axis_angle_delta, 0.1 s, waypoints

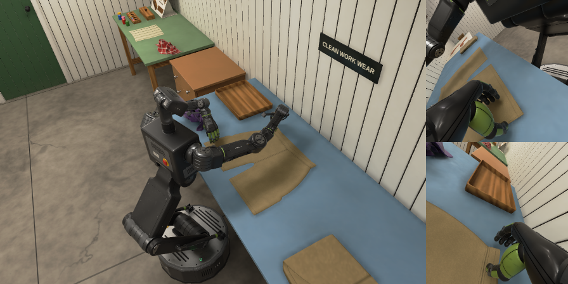R 686 -149 55, 0 0 -100, 62 78 0, 52, tips 15 13 124, 21 80 126, 4 80 125, -12 81 122, -28 83 109. L 343 86 51, 0 0 -100, 39 92 0, 52, tips 15 -13 124, 21 -80 126, 4 -81 125, -12 -81 122, -27 -83 109. Base. Camera -627 -1136 1419, 47 58 -67, 72 -69 -9

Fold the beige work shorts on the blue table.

right position: 0.0 0.0 -0.5; rotation: -0.05 0.12 -0.99 0.7; gripper: 5.1; thumb: 0.0 0.0 0.0; index: 0.0 0.0 0.0; middle: 0.0 -0.1 0.0; ring: 0.0 0.0 0.0; little: 0.0 0.0 0.0
left position: 0.0 0.0 -0.5; rotation: -0.04 -0.42 0.91 0.3; gripper: 5.2; thumb: 0.0 0.0 0.0; index: 0.0 0.0 0.0; middle: 0.0 0.1 0.0; ring: 0.0 0.0 0.0; little: 0.0 -0.1 0.0
base: 0.0 0.0 0.0
